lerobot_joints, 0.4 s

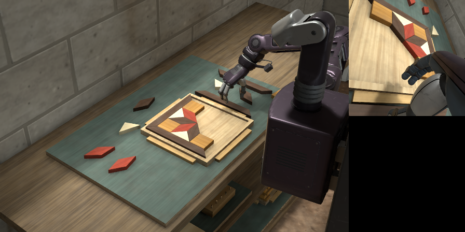R joints 90 91 -108 91 123 -53 -66, 391 -430 907, -3 -2 -100, 65 76 -4, 47, tips 13 9 105, 20 69 106, 5 69 105, -8 34 55, -18 33 50. Torso joints 671. Base. Camera -150 959 1924, 39 -70 -60, -88 -48 -1
{"j1.pos": 89.8, "j2.pos": 91.1, "j3.pos": -107.9, "j4.pos": 90.8, "j5.pos": 123.0, "j6.pos": -52.7, "j7.pos": -66.0, "grip.pos": 59, "thumb_x.pos": 12.8, "thumb_y.pos": 9.5, "thumb_z.pos": 104.7, "index_x.pos": 19.8, "index_y.pos": 69.4, "index_z.pos": 105.7, "middle_x.pos": 5.1, "middle_y.pos": 69.4, "middle_z.pos": 105.3, "ring_x.pos": -8.5, "ring_y.pos": 33.8, "ring_z.pos": 55.3, "little_x.pos": -17.7, "little_y.pos": 33.2, "little_z.pos": 49.7, "t1.pos": 671.1, "forward.pos": 0.0, "left.pos": 0.0, "turn_left.pos": 0.0}

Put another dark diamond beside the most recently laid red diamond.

{"j1.pos": 85.7, "j2.pos": 91.5, "j3.pos": -108.4, "j4.pos": 74.8, "j5.pos": 133.2, "j6.pos": -48.2, "j7.pos": -69.4, "grip.pos": 60, "thumb_x.pos": 12.8, "thumb_y.pos": 8.5, "thumb_z.pos": 104.2, "index_x.pos": 19.8, "index_y.pos": 69.7, "index_z.pos": 105.5, "middle_x.pos": 5.6, "middle_y.pos": 69.9, "middle_z.pos": 105.3, "ring_x.pos": -8.5, "ring_y.pos": 33.8, "ring_z.pos": 55.4, "little_x.pos": -17.4, "little_y.pos": 33.2, "little_z.pos": 49.8, "t1.pos": 671.1, "forward.pos": 0.1, "left.pos": 0.1, "turn_left.pos": 0.0}
